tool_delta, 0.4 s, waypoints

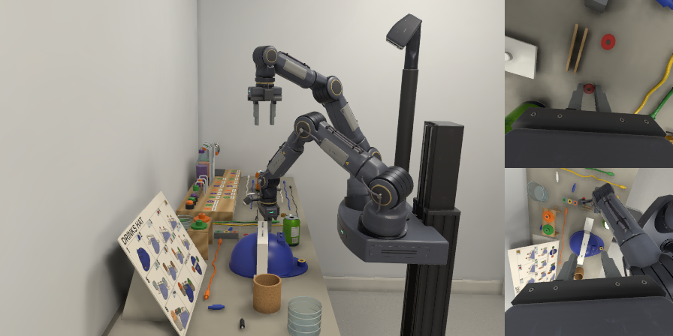R 45 169 1514, 1 100 0, 95 -1 30, 46. L 72 636 1650, 0 100 0, -21 0 98, 21. Base. Camera 648, 0 22 98, 100 -2 0

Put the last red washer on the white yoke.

L499499482500500500497 B500500500
